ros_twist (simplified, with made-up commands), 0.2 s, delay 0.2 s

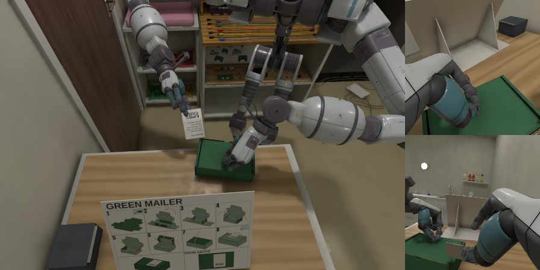R 565 -222 189, 34 66 -67, 79 19 58, 25, tips 22 25 153, 22 88 154, 9 54 93. L 650 -20 92, 3 -42 -91, -99 -11 1, 0, tips 25 -43 149, 29 -59 152, 9 -57 75. Base. Camera 1091 73 818, -56 -24 -79, -40 91 1

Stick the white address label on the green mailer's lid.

right_twist: {linear: {x: 0.000, y: 0.000, z: 0.000}, angular: {x: 0.00, y: 0.00, z: 0.00}}
right_gripper: {position: 0.025}
right_thumb: {thumb_x: 0.000, thumb_y: 0.000, thumb_z: 0.000}
right_index: {index_x: 0.000, index_y: 0.000, index_z: 0.000}
right_middle: {middle_x: 0.000, middle_y: 0.000, middle_z: 0.000}
left_twist: {linear: {x: 0.000, y: 0.004, z: 0.066}, angular: {x: 0.00, y: 0.00, z: 0.00}}
left_gripper: {position: 0.000}
left_thumb: {thumb_x: 0.002, thumb_y: -0.011, thumb_z: 0.001}
left_index: {index_x: 0.001, index_y: 0.007, index_z: 0.000}
left_middle: {middle_x: 0.000, middle_y: 0.000, middle_z: 0.000}
cmd_vel: {linear: {x: 0.000, y: 0.000}, angular: {z: 0.00}}
